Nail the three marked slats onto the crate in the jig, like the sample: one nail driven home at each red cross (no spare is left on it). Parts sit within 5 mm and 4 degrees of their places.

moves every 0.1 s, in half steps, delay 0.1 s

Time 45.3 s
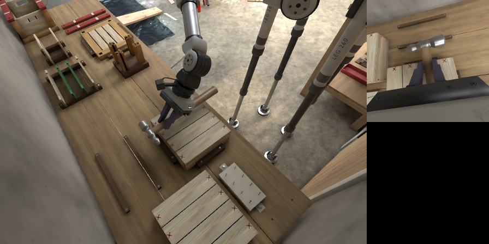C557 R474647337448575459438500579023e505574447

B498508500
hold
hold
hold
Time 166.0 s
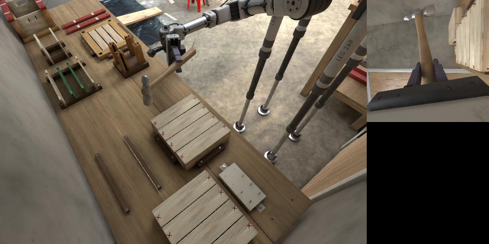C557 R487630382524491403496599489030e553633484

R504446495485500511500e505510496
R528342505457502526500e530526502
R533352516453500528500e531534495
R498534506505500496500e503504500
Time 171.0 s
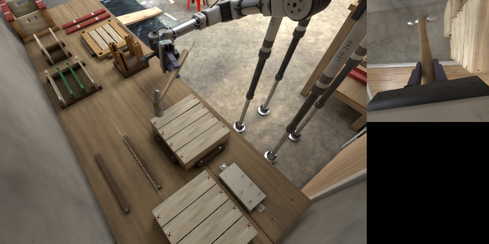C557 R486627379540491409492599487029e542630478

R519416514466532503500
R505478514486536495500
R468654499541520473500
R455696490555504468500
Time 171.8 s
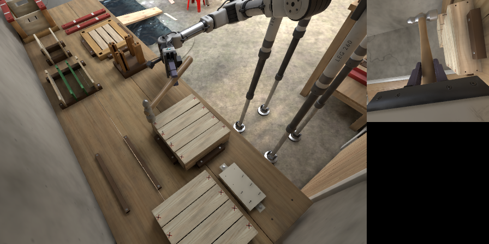C557 R485632379521492403497600491029e551634482

R473640500534500480500e476472502
R457694491552500469500e459456502
R487540493511500495500e486488499
R522382496466502520500e523524499
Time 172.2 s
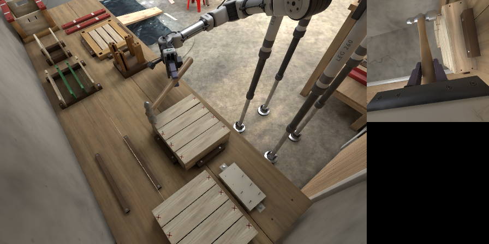C557 R483642380521498402502600499030e549631482

R540320509453502528500e536530501
R521430512476500512500e522522496
R473640500535498479500e475482497
R455694490551500470500e458468497
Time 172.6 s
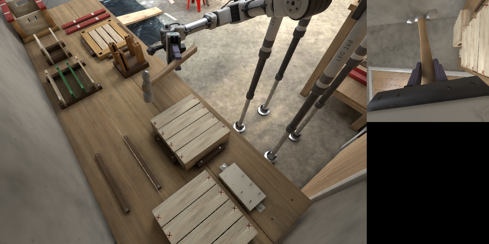C557 R488620381522481404490597479029e554635483

R486542492509500494500e486498495
R515410493477502515500e517518497
R520398497479500515500e516510502
R512444501483500510500
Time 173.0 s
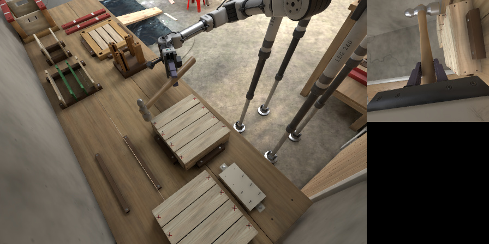C557 R484634378521493402498600493030e550632483

R503480500
hold
hold
R502496501495500504500
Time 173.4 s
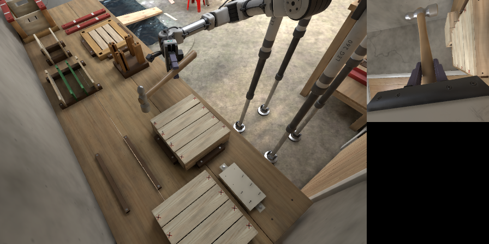C557 R485627378521488403495599487029e552634482

hold
R500498500495500504500
hold
hold
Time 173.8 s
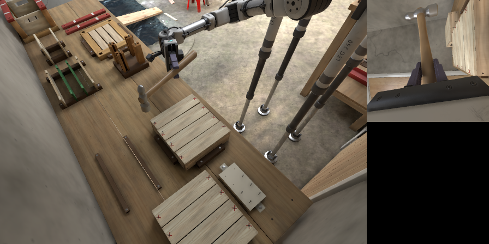C557 R485627379521488403494599486029e552634482

hold
R523442509480488518500
R534422517474478526500
R497558508514482501500
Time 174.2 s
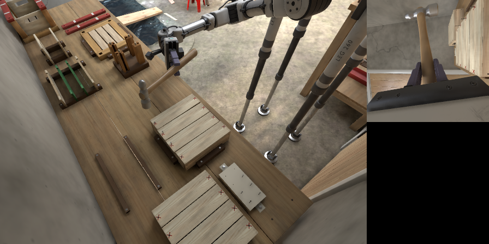C557 R488620380527483405489597479029e552635482

R449710493558492470500
R461640489540498479500
R507446493486500509500e504496505
R542338503457504526500e538510520
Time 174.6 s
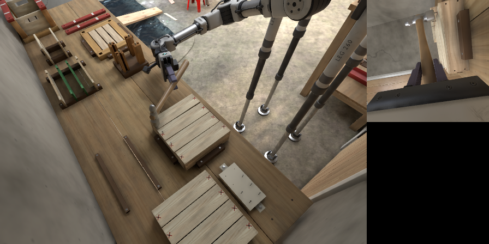C557 R483641379533498406497600497029e543632478

R544344517454502526500e538522512
R493534510504500495500
R446700493552500469500
R461636486538500478500
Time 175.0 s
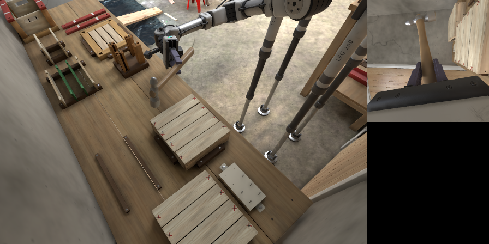C557 R486631380532492406492599489029e548633481

R504454491487500508500
R524392498474502516500
R518416503475500514500
R506468502
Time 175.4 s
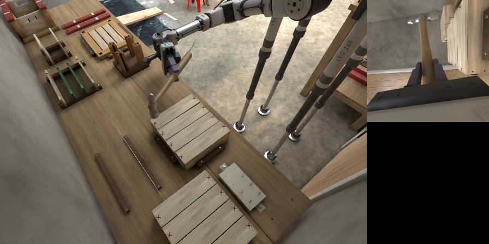C557 R486629379532492405492599489029e546632479

hold
R502496501494500501500
hold
hold
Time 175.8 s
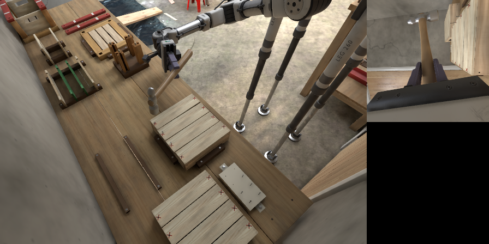C557 R486627379532489406491599486029e546633480

hold
R513444502478506506500
R520422507470512511500
R489558502511512491500e513496509
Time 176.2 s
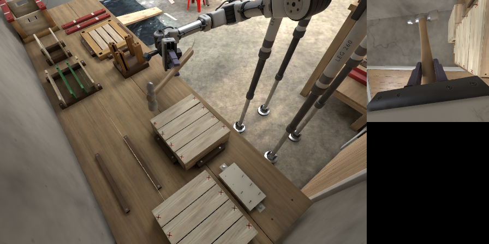C557 R487621379530483406488597478029e548634480

R454712496558504468500e466460503
R464642491539500476500e470472498
R504448491490500507500e504508498
R537336497461502524500e533524506
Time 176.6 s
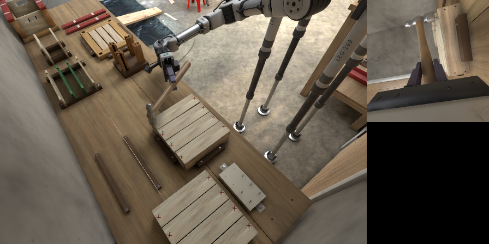C557 R482642378526496403499600496029e546633479

R541340512454500526500e533530502
R497532508502500497500e501504498
R454702499554500470500
R466638493538500478500
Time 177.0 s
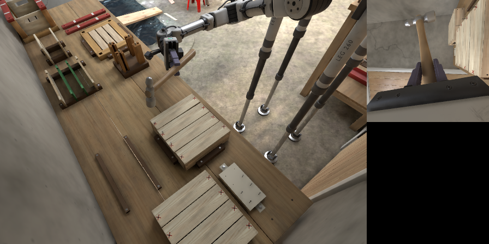C557 R485631379525491404494599489029e550635481

R506446492486500509500
R536338499460502525500
R539344511454500526500
R497534508504500495500
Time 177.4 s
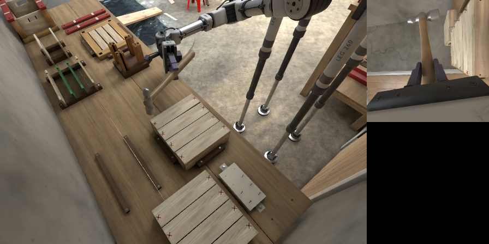C557 R486623378526486404489598483029e549634480

R455702497555500468500e460470494
R464638491538500478500e466474495
R506444492486500509500
R536338499458502524500
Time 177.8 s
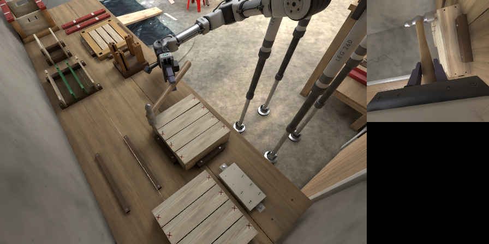C557 R482642377526497403499600497029e546633479

R541344512454500526500
R497534508504500498500
R455702497554500470500
R464638491538500478500
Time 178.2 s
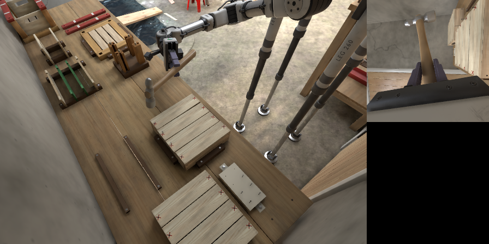C557 R485632378525491404493599489029e550635480

R501454491487500508500e500500500
R520390492474502516500
R517414500475500514500
R507466500485500507500
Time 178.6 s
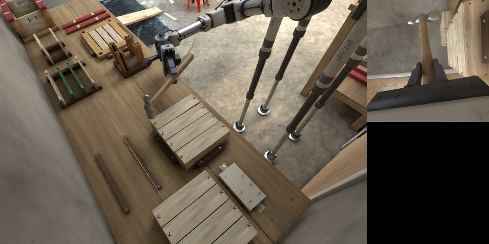C557 R484630377525491404494599489029e547633480

R501488498
hold
hold
hold
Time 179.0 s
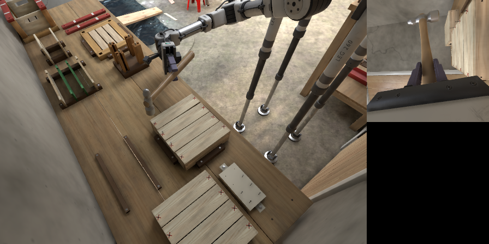C557 R484628376526489404492599486029e548634480

R500498500493500503500
hold
R509468504485500507500
R523416512471498516500
R509482511490498507500
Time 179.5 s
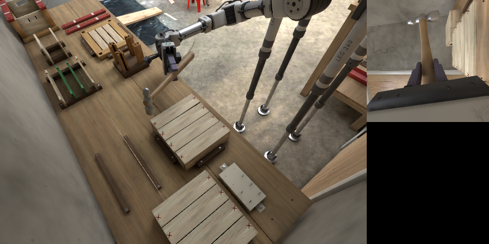C557 R485626377526486404491598483029e548635479

R469664502542498479500
R456702496554498470500
R486542492510500493500e484486498
R523374492466502520500e515506506
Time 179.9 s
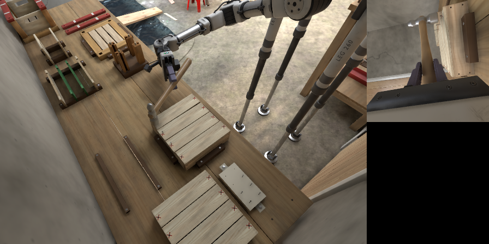C557 R482644378527498404499600498029e545634478

R542312503452502529500e530518507
R522428511476500512500e520520500
R472644505536500477500e478484496
R455698497552500469500e463474493
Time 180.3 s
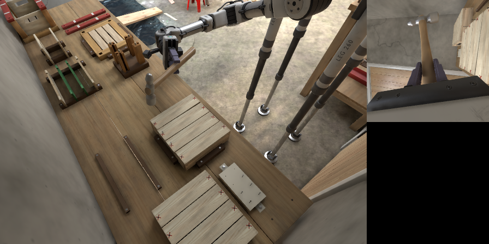C557 R487621378527482406486596477029e549636479

R486540492511500495500e485494494
R521374491466502520500e519518501
R542314503451502527500e532526503
R522430511476500512500e518520498
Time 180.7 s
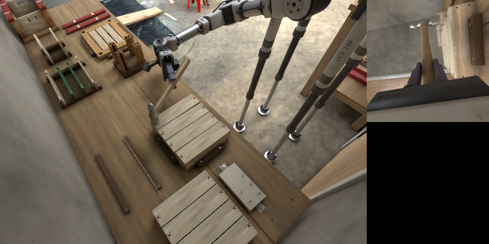C557 R483633376526491404494599489029e546634479

R472644505537500480500e479486495
R455698497554500470500e463476490
R485542494510500493500
R520376492466502520500
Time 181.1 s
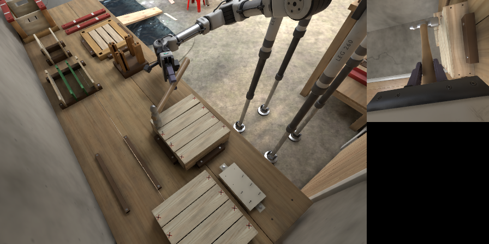C557 R481644377527499404499600498029e545633478

R540312502449502530500
R520428510476500512500
R472644505536500477500
R457698498552500469500
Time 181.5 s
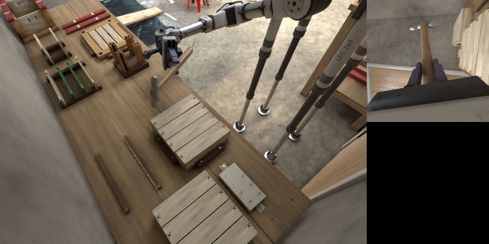C557 R486621377528482406486596477029e549637478

R486542492509500494500e485490497
R521374491465502521500e516510504
R540312502450502528500e530522507
R522428511476500512500
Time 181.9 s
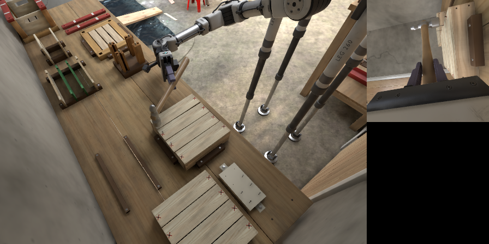C557 R482634375526492404494599490029e546634478

R472646505537500480500
R457698498552500469500
R486542492510500493500
R514404488474502516500
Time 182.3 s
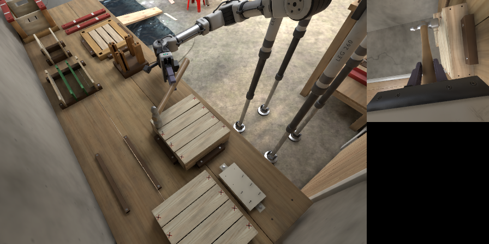C557 R481644377527498404499600498029e544634478

R519394491473502517500
R511442498480500510500
R503478500
R502492501494500501500
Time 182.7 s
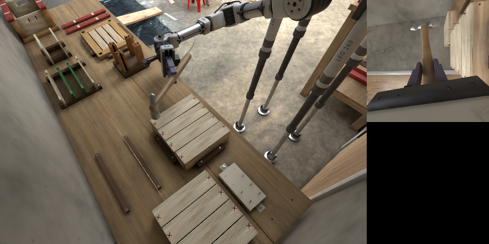C557 R483629375527488404491599485029e546636478

hold
hold
hold
R500498500494500501500
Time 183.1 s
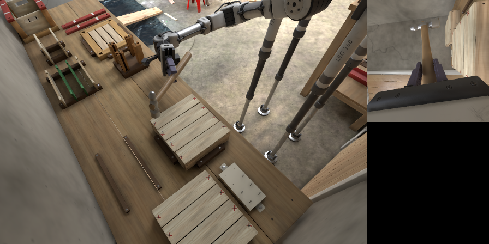C557 R483628375527488404491598485029e546636478

R503488502492500501500
R509442514477510508500
R513424527471518509500
R488562513513516489500e523494519
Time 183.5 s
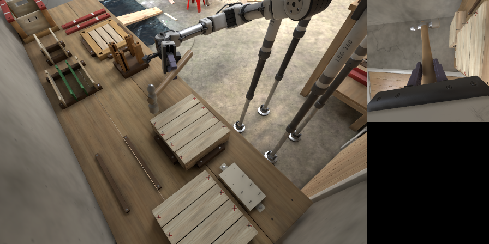C557 R484622377523480405487596477029e549638478

R460714494558506468500e472458512
R471642486540500479500e469470502
R503446492486500509500e502508497
R531332505457502526500e529524501
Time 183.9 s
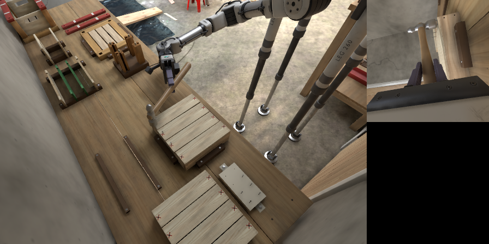C557 R480643376517496402498600495029e549636479

R534340517454500526500e531532495
R498534506504500495500e504504498
R463706490554500470500e464470499
R471640489537500480500e471480496
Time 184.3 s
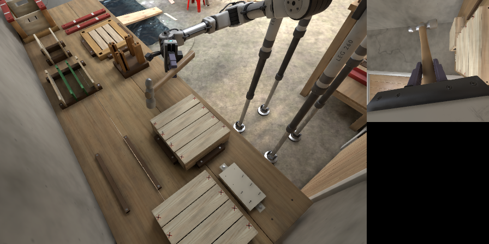C557 R482633377517488402493599486029e552638480

R505444494486500509500e504510495
R529332504458502524500e527524500
R534340517454500526500e531532495
R498534506502500497500e503504500
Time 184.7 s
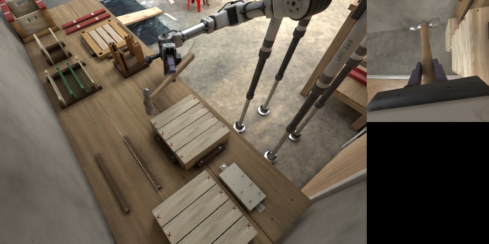C557 R483624377517482403488597480029e551636480

R463706490554500470500e464470499
R469642488538500478500e471480496
R504446495484500508500e504510495
R531332505455502524500e529526501
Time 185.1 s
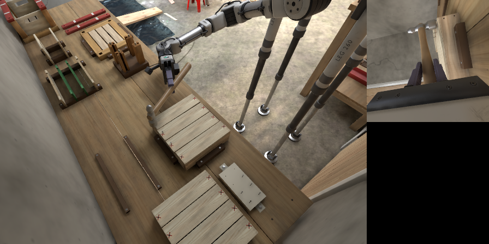C557 R480643376517496402498600495029e548636479

R534340517454500526500e531532495
R498532506505500496500e504504498
R463706490554500470500e464470499
R471642486538500478500e472480497
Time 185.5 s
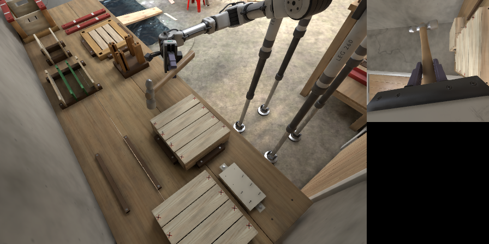C557 R482633377517488402492599487029e552638479

R501456491488500506500e501508496
R518386496473502517500e516512502
R515412503475500514500e512516497
R506464502485500507500e507516493
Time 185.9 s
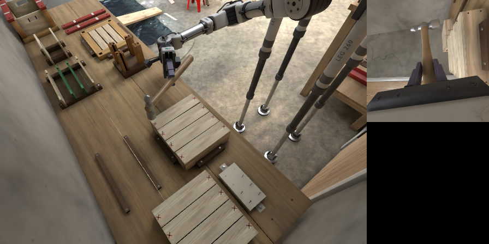C557 R482631375517488402491599486029e549636480

Re502510494
hold
R502496501
hold
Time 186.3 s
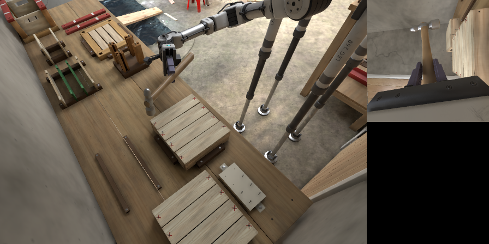C557 R482628375517485403490598484028e550637479

hold
R510444510481500509500
R514422518475498511500
R493562507513498492500
R467716491557500469500
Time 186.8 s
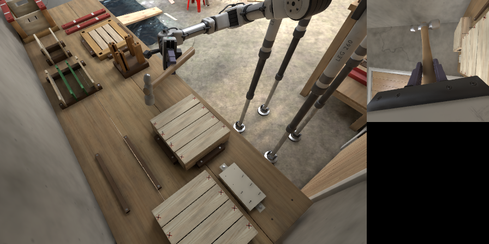C557 R483620378519478404486596475028e552639479

R474642489537502480500
R502444494484500508500
R525332503456500523500
R530342517455500524500
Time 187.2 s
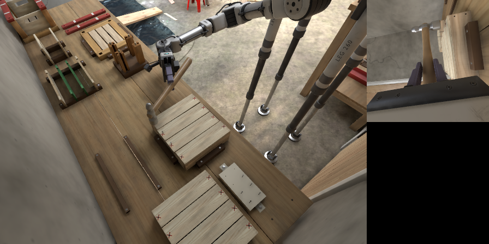C557 R480634375517490402494599489029e549637478

R500534507504502498500
R469706492553500471500e468464507
R475640487535500479500e470470503
R500454493488500506500e498500499
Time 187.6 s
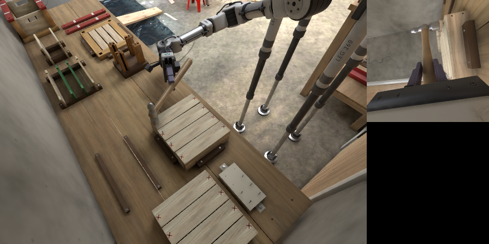C557 R479646376518498402499600498029e549637479

R514386495474502516500e514512501
R512410501475500514500e511514495
R504462501e507514493
R502486501493500503500e504510495
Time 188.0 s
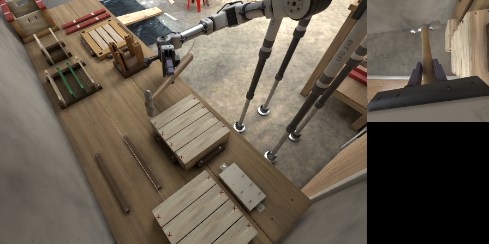C557 R481629375517485403491598484028e549637479

R502496501e502506497
Re501506496
hold
hold
hold
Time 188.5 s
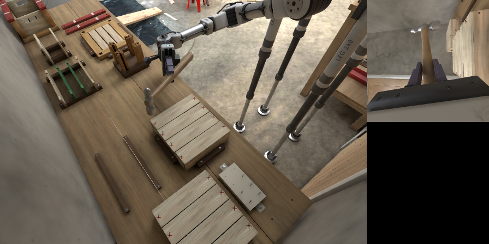C557 R481629375517485403491598483028e550637479

R533514502506500499500
R562532503514500501500
R565550502519496508500
R542556503518490520500
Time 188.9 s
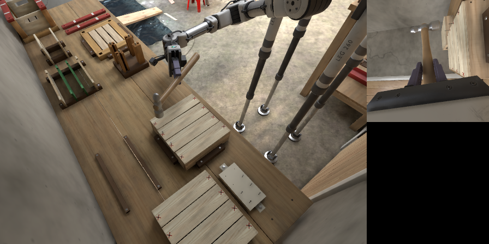C557 R489633376517493402491599492028e554636482

R516548502512486528500
R500530503509482531500
R492512501505480534500
R488504503505480534500
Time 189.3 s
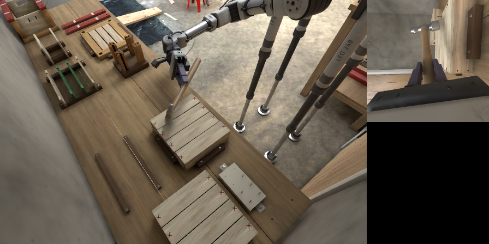C557 R492642376528508404473596500028e553633483

R486500505504480532500
R488500506505480531500
R489500505505480531500
R486502505504480532500
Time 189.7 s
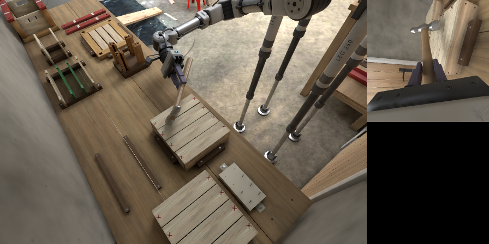C557 R489643377539521410452588500028e544629480

R488504503501480533500
R489504505499482532500
R489506505497482532500
R489506505495482534500
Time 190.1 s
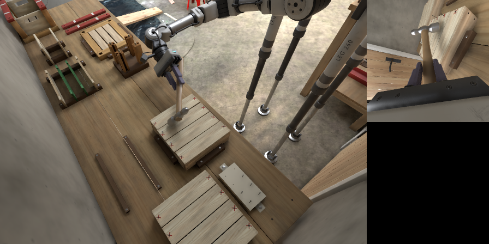C557 R487644378544533417434575494028e537624478

R490506503495482534500
R489506505495484534500
R492508504495486534500
R493508503495488534500
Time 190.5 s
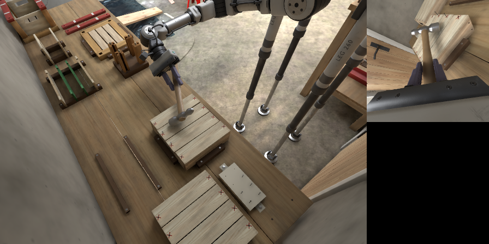C557 R485646379546543422419557484028e534622476

R500510503493492534500
R506512502491498536500
R510516503491502536500
R510516503493502537500
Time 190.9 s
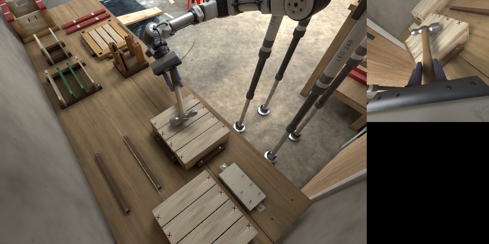C557 R485649379537551422408534479028e536624477

R509518501493500537500
R507518500496500536500
R506516502496500529500
R504514501501500523519
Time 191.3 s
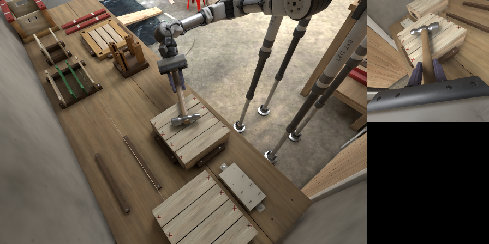C557 R487652379521555419402507479028e545629481

R503510500502500514500
hold
hold
hold
